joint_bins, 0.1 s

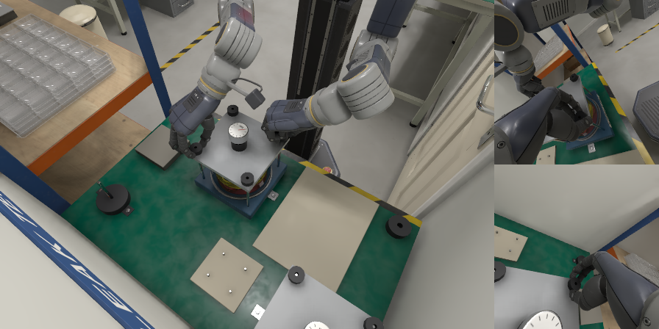R joints -39 23 2 85 -36 -84 56, 508 -12 162, 7 -3 -100, 92 -38 7, 18, tips 10 29 124, 25 62 125, 5 64 126, -10 42 56, -22 41 51. L joints -5 7 15 103 41 -106 -79, 378 127 160, 2 -7 -100, -14 99 -8, 9, tips 35 -35 122, 23 -65 126, 4 -52 123, -10 -42 56, -22 -42 51. Torso joints 718. Base. Camera 761 305 691, -44 -32 -84, -56 83 -2

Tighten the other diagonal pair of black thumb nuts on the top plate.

128 128 128 129 128 127 128 51 128 126 128 128 130 128 128 130 128 128 128 128 128 128 128 128 128 128 129 128 128 128 32 129 130 128 128 126 128 128 126 128 128 128 128 128 128 128 128 128 128 128
